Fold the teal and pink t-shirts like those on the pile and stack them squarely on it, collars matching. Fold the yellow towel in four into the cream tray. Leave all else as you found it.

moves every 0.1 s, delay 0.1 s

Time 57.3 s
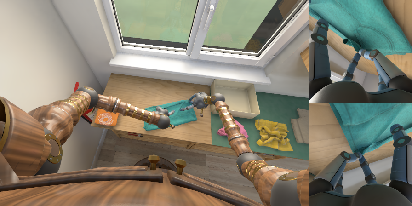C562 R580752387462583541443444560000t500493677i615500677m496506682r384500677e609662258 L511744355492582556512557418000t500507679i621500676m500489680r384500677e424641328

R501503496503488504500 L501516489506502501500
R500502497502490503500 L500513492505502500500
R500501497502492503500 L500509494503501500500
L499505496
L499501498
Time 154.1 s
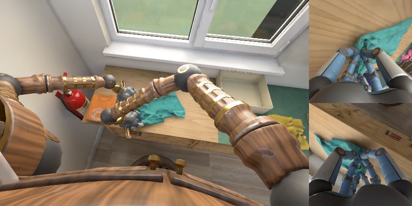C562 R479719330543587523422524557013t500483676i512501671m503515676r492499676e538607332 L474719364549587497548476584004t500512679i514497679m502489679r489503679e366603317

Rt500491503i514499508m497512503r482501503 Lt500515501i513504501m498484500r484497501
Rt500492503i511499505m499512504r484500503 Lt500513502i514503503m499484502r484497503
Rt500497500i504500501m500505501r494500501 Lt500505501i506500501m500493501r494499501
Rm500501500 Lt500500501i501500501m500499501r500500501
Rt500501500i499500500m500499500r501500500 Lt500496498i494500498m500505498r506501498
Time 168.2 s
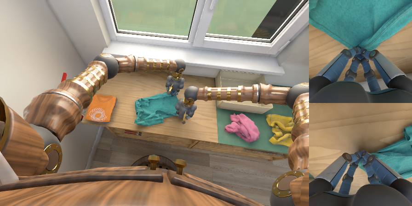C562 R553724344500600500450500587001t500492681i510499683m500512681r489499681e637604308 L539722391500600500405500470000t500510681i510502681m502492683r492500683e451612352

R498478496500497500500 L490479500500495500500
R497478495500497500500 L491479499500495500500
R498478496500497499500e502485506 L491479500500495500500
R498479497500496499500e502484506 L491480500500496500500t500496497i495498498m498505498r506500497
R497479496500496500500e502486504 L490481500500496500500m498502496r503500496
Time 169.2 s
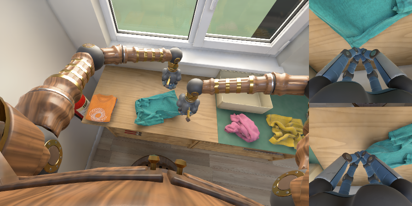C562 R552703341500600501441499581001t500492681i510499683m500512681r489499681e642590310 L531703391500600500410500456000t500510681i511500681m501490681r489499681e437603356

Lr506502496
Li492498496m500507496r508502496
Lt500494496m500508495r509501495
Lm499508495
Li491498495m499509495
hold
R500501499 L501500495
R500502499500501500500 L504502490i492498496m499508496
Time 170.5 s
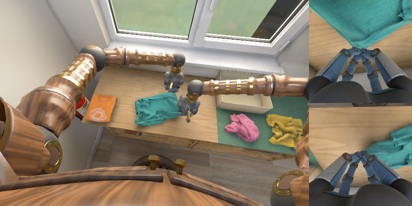C562 R553707340499600501442499582001t500492681i510499683m500512681r489499681e642592309 L536706385500600500410500456002t500510680i511500681m500489680r489499681e440605355

R502509496500501500500 L507511486i493497496
R502509495500502500500 L505511489t500495497
R503510494 L505512491m498507496
R503510495500501500500 L503512493
R503510495500502500500 L501513496500500500500
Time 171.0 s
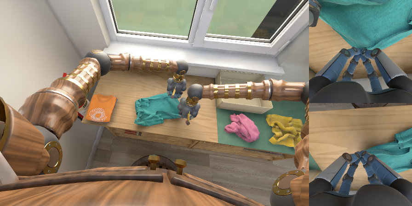C562 R555713338500600500445500584001t500492681i510499683m500512681r489499681e643597306 L540713377500600500410500456002t500510680i511499680m500489680r488500681e444611353

R503512494 L499516499i494498496
R503513493500502500500 L498519501t500496497r508502496e508507497
R503512492500502500500 L497517503
R503510491500502500500 L497514505
R503506491 L496509509t500487493i482498490m499522491r523502490
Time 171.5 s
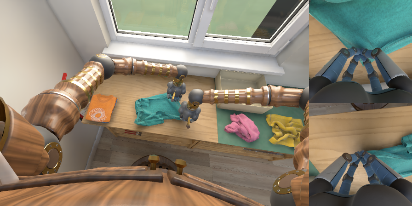C562 R557719335500600500448500586001t500492681i510499683m500512681r489499681e644602303 L540723378500600500410500456002t500511679i512500680m500489680r488500681e447614351

R502503492e501500499 L495504513t500477487i468499480m499537481r538501480
R501501493 L493501517t500470481i459499470m499546470r547501469
R501500493 L492501519m499546467r547500466
R502499493 L492501520t500470480i459498469r547500466
R502499493 L491501520m499546466
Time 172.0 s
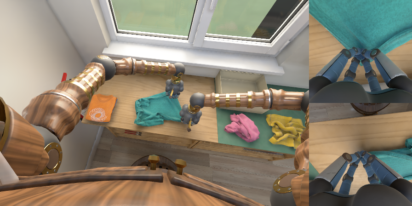C562 R559721331500600500449500586001t500492681i510499683m500512681r489499681e646601301 L538724387500600500410500456000t500510680i510501680m501492683r491501683e448614351

R502500493 L491501521r548500465e507497501
R501500493 L491501521t500469479i458499468e509496502
R501499494 L492501520
R501499495 L493500518i457499468m499547466r548499465
R500499495 L493500516
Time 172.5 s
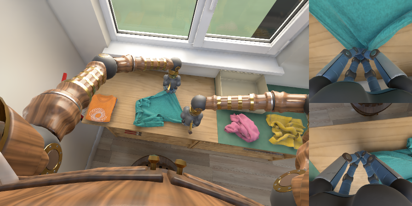C562 R560721328500600500449500586001t500492681i510499683m500512681r489499681e647602299 L534725397500600500410500456000t500509681i510501681m501492683r491501683e449613352

R500499496 L493500515i457499467
R500499497500500499500 L494498512501499500500
L495495509501497500500
L496489507501495500500
L497483504501495500500
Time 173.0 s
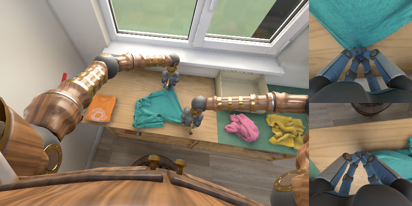C562 R560721327500600500449500586001t500492681i510499683m500512681r489499681e647602299 L532724404500600500411500454000t500510681i510502681m501493683r491501683e450612352

L498483501500496500500
L499486500500497500500
L499492499t500489494i485498491m499513491r515499490
Lm499512490r514499489
L499499499t500488493i483499490m499515488r516499487
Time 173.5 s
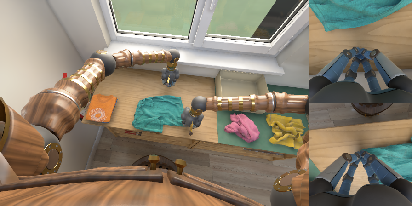C562 R560721327500600500449500586001t500492681i510499683m500512681r489499681e647602299 L531717406500600500414500449000t500510681i511501682m500491683r490500684e448610353

Lt500486492i480500488m500519486r521500486
Lt500487493i481500489m501519488r519501488
Lt500491495i486500492m501514492r515502491
Lt500496497i493500496m501507496r508502495
Lt500497497i494499496m500506496r507502495
Lt500496497i493499496m500507495r508502495
Lt500495497i491499495m500509495r509502495
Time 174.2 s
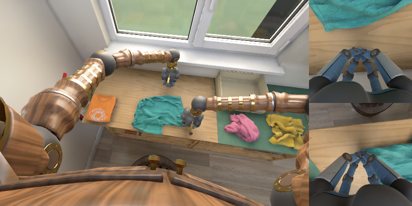C562 R560721327500600500449500586001t500492681i510499683m500512681r489499681e647602299 L531717406500600500414500449001t500510680i511499681m500489681r488500681e448610353

hold
Li492499495m500508495r509501495
hold
Li492499496
Lm500508496
Li492499496
Lm499508496
Lt500496497
Lr508501495
Li493499496
hold
Li493500496m500507496
Lr508502496
Lt500496498
hold
Li493499496
Li494499496
hold
hold
Lt500496498r507502496
Lm499506496
Lr507501496
Lt500497497
hold
Lt500497498
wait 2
Lm500506497
Li494500497
Lr506502496
Li495500497
Lt500497498
hold
Lm499505497
Lt500505500i504499500m499497499r498501499
Lt500503498i500499498m499501497r502501497
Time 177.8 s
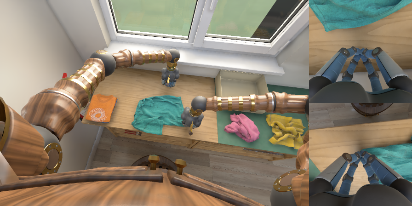C562 R560721327500600500449500586001t500492681i510499683m500512681r489499681e647602299 L531717406500600500414500449002t500510678i512499679m499489679r488500680e448610353

hold
Lt500492494i487499491m500513491r514500490
Lt500483489i475499481m499525481r526500480
Li472499479m500528479r529500478
L501498496t500490492i482499485m500519485r520500484e506497502
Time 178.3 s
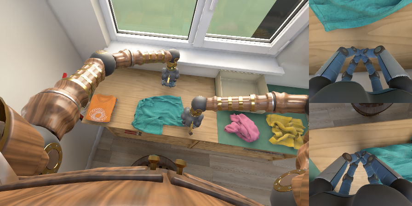C562 R560721327500600500449500586001t500492681i510499683m500512681r489499681e647602299 L531717406500600500414500449000t500511675i510499676m499491675r489501676e448610353

L504498493500499500500t500505499i502500497m501499497r500500496
L507497491500498500500t500518503i519500503m501481503r482501502
L508497488500497500500t500520504i522500505m501478505r479501504
L510496486500497500500t500513504i516500505m501483505r484500505
L511497484500496500500t500504502i506500502m500493502r494499502
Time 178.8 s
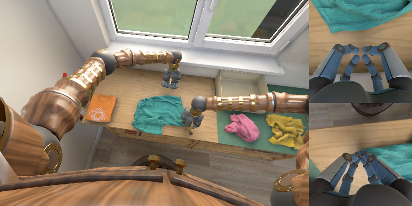C562 R560721327500600500449500586001t500492681i510499683m500512681r489499681e647602299 L535716401500600500416500446035t500529677i527500678m500474678r473502678e449609354

L511498484500496500500t500499501i500500501m500499501r500499501
L511498484500497500500t500498500i498500500m500501500
L511498485500497500500t500498500m500502500r502499500
L511499485500496500500i498500500m500502500
L511499485500496499500t500499500m500502500r502499500e510501500
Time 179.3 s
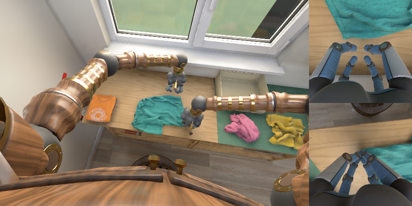C562 R560721327500600500449500586001t500492681i510499683m500512681r489499681e647602299 L542716393499600500420500440037t500528678i529500679m500471679r471501679e452610353

L511499484500496499500t500499500
L511502484500496500500i499500500
L512505483499496500500m500501500
L511508485499495500500i499500500r501500500
L508510488500495500500t500499501i499500500m500501500
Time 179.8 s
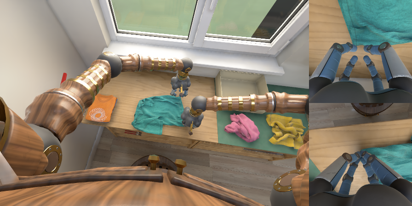C562 R560721327500600500449500586001t500492681i510499683m500512681r489499681e647602299 L549717385500600499425499434034t500527678i527500679m500473679r473500679e457612351

L505511493
L502512496t500499500
L501512497
L500510498
L499506499
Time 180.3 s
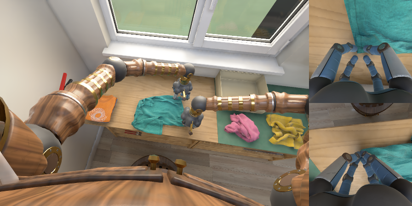C562 R560721327500600500449500586001t500492681i510499683m500512681r489499681e647602299 L551724382499600499427499431032t500526679i526500679m500474679r474500679e460616349

L499503499
L499501499
hold
Li499500500
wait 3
Li500501500
Li499501500r502500500
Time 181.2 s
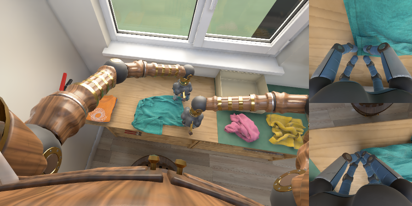C562 R560721327500600500449500586001t500492681i510499683m500512681r489499681e647602299 L552726382500600499427499431032t500526679i525500679m500474679r474500679e461617349

L498500499t500496501i495500500m500505500r506500500
L498500498t500496500
L498500498t500495500i495500500m500505500r506500499
L498500498t500495500i494500500m500505500r507500499e502498501
Lt500495500i495500500m500505500
L498500498t500495500i494500500m500506500r505500500
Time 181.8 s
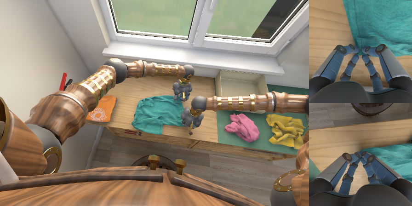C562 R560721327500600500449500586001t500492681i510499683m500512681r489499681e647602299 L551726382500600499427499431019t500519679i518500679m500480679r482500679e460616349

Lt500495500i494500500m500506500r505500500
L497500499t500495500i494500500m500506500r505500500
L497500499t500495500i494500499m500507499r506500499
Lt500494499i492500498m500508498r507500499
L497501498t500498499i497501498m500509498r508500499
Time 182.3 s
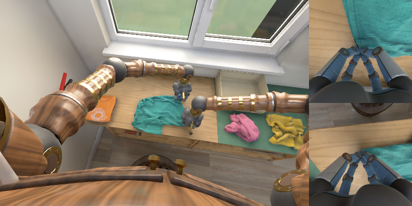C562 R560721327500600500449500586001t500492681i510499683m500512681r489499681e647601299 L551725382500600499427499431009t500514680i513499681m500485681r486499680e459616350

Lt500496498i494501497m500507497r505501497
Lt500485492i479501488m500522487r520501487
L498502498500499500500t500475485i466501477m500534476r533500476
Lt500470480i459501469m499541468r540501469
Lm499538470
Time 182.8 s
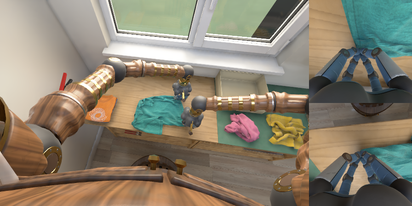C562 R560721327500600500449500586001t500492681i510499683m500512681r489499681e647601299 L551725381500600499428499431002t500512680i512498680m501490680r488498680e459616349

Lt500472481m499537470
hold
hold
hold
R499496499 L496497499500499500500
R499493500500498500500 L493492500500498500500
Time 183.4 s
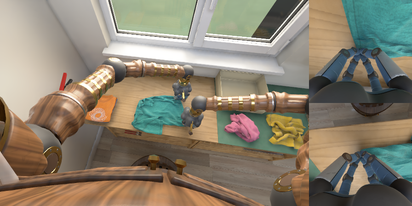C562 R560721327500600500449500586001t500492681i510499683m500512681r489499681e647601299 L550725381500600499428499430001t500511680i511498680m500491679r488498680e458616350

R498489500500497500500 L490487500501497500500i460502469
R497487500500496500500 L488484500501495500500
R496485501500496500500 L486481500500494500500
R497484501500496500500e499485508 L485479500499494500500e485491505
R498483501500495500500e500484508 L485479499499494500500
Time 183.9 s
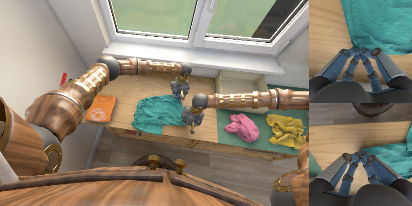C562 R559715328500600500444500583001t500492681i510499683m500512681r489499681e648597300 L545719381500600500434500425001t500511680i511498680m500491679r488498680e451614351

R497483501500495500500 L486479500500494500500
R497483502500495500500 L486479500500494500500
R497483502500495500500 L486479500500494500500
R498485501500495500500 L486481499500495500500
R498486500500496500500 L487483500500495500500e490492503
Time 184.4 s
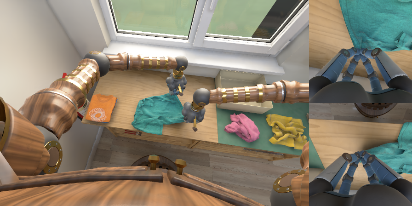C562 R559705329500600500436500577001t500492681i510499683m500512681r489499681e648588304 L537706382500600500444500417001t500511680i511498680m500491679r488498680e439609353

R497489500500497500500 L490486500499496501500
R498492501500498500500 L492489500499497501500
R499496500
R499498499 L499498499
hold
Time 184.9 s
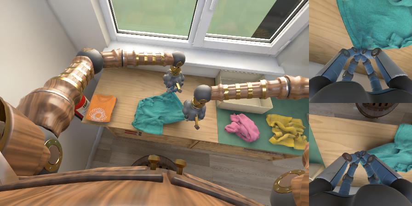C562 R558701330500600500433499574001t500492681i510499683m500512681r489499681e649586305 L534701382500600500448499414001t500511680i511498680m500491679r488498680e436607354

hold
hold
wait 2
R499497499 L499497499
R499492499e498491503 L499492499e501493500
R499485499e498483503 L499485499e501485500
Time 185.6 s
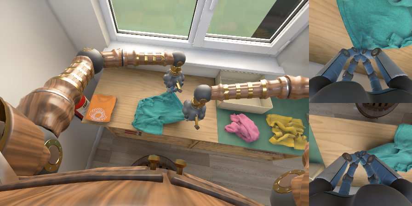C562 R558700330500600500433499574001t500492681i510499683m500512681r489499681e648585305 L534700382500600499448499415001t500511680i511498680m500491679r488498680e436607354

R499479499e499480502 L498478499e501481500
R499476499e500479501 L498475499e501480500
R499476499e499479501 L499476499e501480500
R499479499e499480501 L499479499e502480500
R499480499e499481501 L499481499e502481500
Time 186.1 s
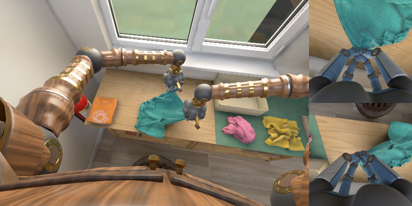C562 R558699330500600500433499574001t500492681i510499683m500512681r489499681e649585305 L534699382500600499448499415001t500511680i511498680m500491679r488498680e435607354

R499481499e499482501 L499481499e502482500
R499481499e499482501 L499481499e502482500
R499481499e499482501 L499481499e502482500
R499481499e499482501 L499481499e502482500
R499482499e498483501 L499482499e502483499
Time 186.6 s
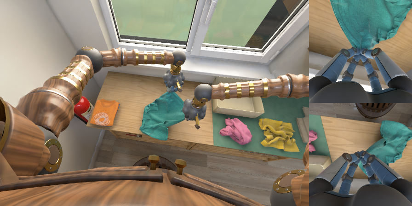C562 R558699330500600500433499574001t500492681i510499683m500512681r489499681e649584305 L534699382500600499448499415001t500511680i511498680m500491679r488498680e435606354

R499481499e498481501 L499480499e502481499
R499480498e498480502 L499480499e502480500
R499484498e498483502 L499484499e502483500
R499491499e498490501 L499490499e503488499
hold
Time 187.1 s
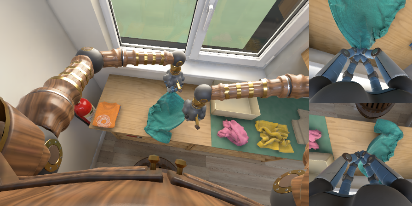C562 R558701330500600500433500574001t500492681i510499683m500512681r489499681e648585305 L534700382500600499448499415001t500511680i511498680m500491679r488498680e436607354

hold
hold
hold
hold
hold
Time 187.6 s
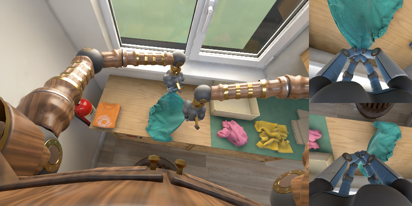C562 R558701330500600500433499574001t500492681i510499683m500512681r489498681e648585305 L534701382500600499448499415001t500511680i511498680m500491679r488498680e436607354

R498493501501498500500 L493494498501498500500
R498487503502496500500 L488488497503497500500
R497482505503495500500 L483482497504495500500
R497478507504494500500 L479478496504494500500
R497474509505493500500 L476474495505493500500e476489500
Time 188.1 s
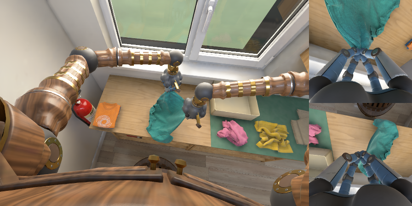C562 R558694332499600505427496569001t500492681i510499683m500512681r489499681e649580305 L527694381500600505454504411001t500511680i511498680m500491679r488498680e427605353

R497471510505492500500 L476472495505493500500e475487500
R497470510505492500500 L477471494505493500500e477488499
R498470510505491500500 L478471494505492501500e479488499
R498470510506492500500 L479470493505492501500e482488499
R497470509506492500500 L481470493505492500500e483487499
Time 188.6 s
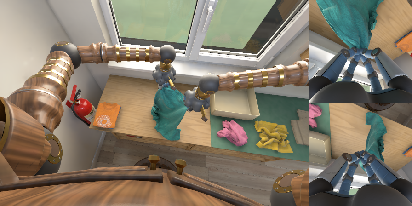C562 R557678339497599515418490556001t500492681i510499683m500512681r489499681e651566306 L515678378498599515468514406001t500511680i511498680m500491679r488498680e414598353

R497469510505491499500 L483469492505492500500e484490498
R498468510505491498500 L484469491505491499500e485490498
R497468510505490496500 L484468492505490497500
R497468510505489494500 L484468492505489495500
R496467510505489494500e487467508 L485468491504489494500
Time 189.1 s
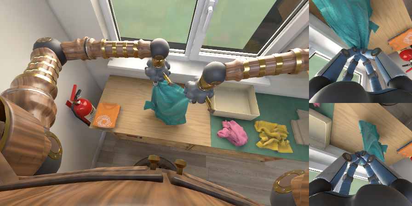C562 R556662345499597523409489540001t500492681i510499683m500512681r489499681e650554306 L507662375499597524484524404001t500511680i511498680m500491679r488498680e405593351

R496467510505489494500e488465506 L486468490504489494500
R497467510505489494500e490467503 L487467490505489494500
R497466510505489494500e491469501 L488466490505489494500
R497466510505489494500e489469500 L489466489505488494500
R498466510505489493500e491472498 L490466489505488495500e491491498
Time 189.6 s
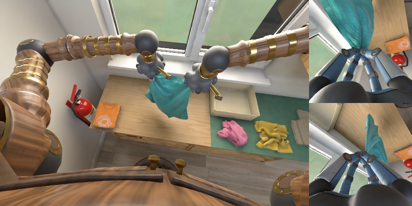C562 R555644351504595532402498519001t500492681i510499683m501512681r489499681e645535308 L500644371505594533508533406001t500511680i511498680m500491679r488498680e395592347

R498468509505489494500e499490496 L492468490504490495500e492475502
R498472508504491495500t500530479m499459468e504500496 L494471491504491495500e493471503
R499478506503493496500e505506498 L496477492503493496500e496481502
R499483504503495497500e506512499 L498483493502495498500e498483502
R500490502502497498500e504510500 L499490496501497499500e499486502
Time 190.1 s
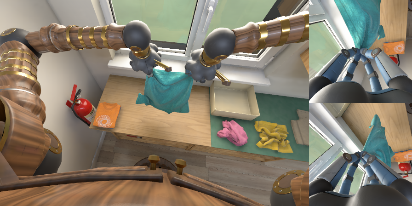C562 R554628357507591540400507501000t500492681i509500683m501511680r489499681e644529307 L497629367507591541527538412001t500511680i511498680m500491679r488498680e390581347

hold
hold
hold
hold
hold
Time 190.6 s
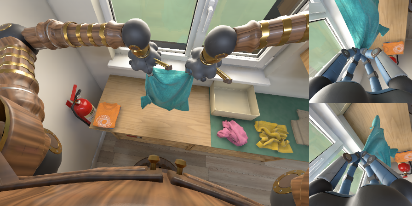C562 R554627357507591541400508500000t500492681i509500683m501511680r489499681e645531306 L497627366507590542529538412001t500511680i511498680m500491679r488498680e389578347

hold
L501500497
hold
hold
hold
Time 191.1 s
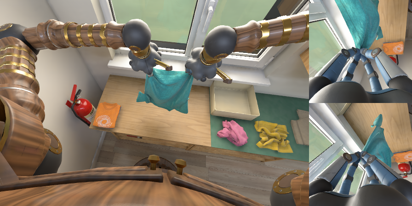C562 R554627357507591541400508500000t500492681i509500683m501511680r489499681e645531306 L497627366507591542529538412001t500511680i511498680m500491679r488498680e390578347

hold
hold
hold
hold
hold
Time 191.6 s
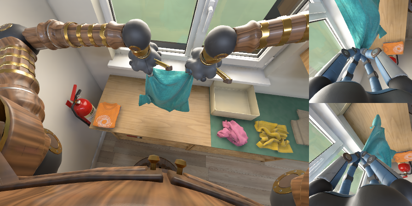C562 R554627357507591541400508500000t500492681i509500683m501511680r489499681e645531306 L497627366507591542529538412001t500511680i511498680m500491679r488498680e390578347

hold
hold
hold
hold
hold
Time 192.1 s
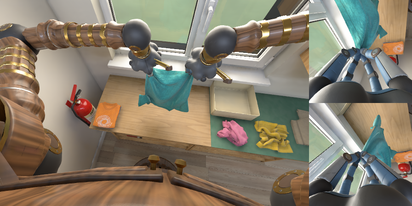C562 R554627357507591541400508500000t500492681i509500683m501511680r489499681e645531306 L497627366507591542529538412001t500511680i511498680m500491679r488498680e390578347

hold
hold
hold
hold
hold
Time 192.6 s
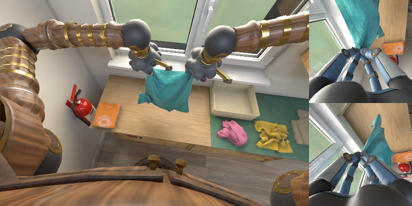C562 R554627357507591541400508500000t500492681i509500683m501511680r489499681e645531306 L497627366507591542529538412001t500511680i511498680m500491679r488498680e390578347

hold
hold
hold
hold
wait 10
R499501492498500501500 L500500493498500500500
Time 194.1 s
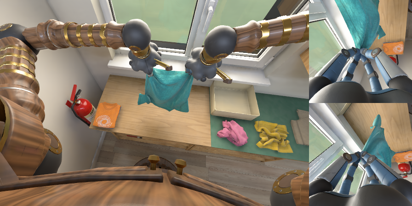C562 R554627357507591541400508500000t500492681i509500683m501511680r489499681e645531306 L497627366507591542529538412001t500511680i511498680m500491679r488498680e390578347

R499502485496500501500 L499501486495500501500e501489502
R500504479494500501500 L499503480493500501500e501479503
R500506475492500502500 L499505476492500501500e502489502
R499508472490500502500 L499508472490500502500e504503502
R498510470489500502500 L499510471489500502500e505507502
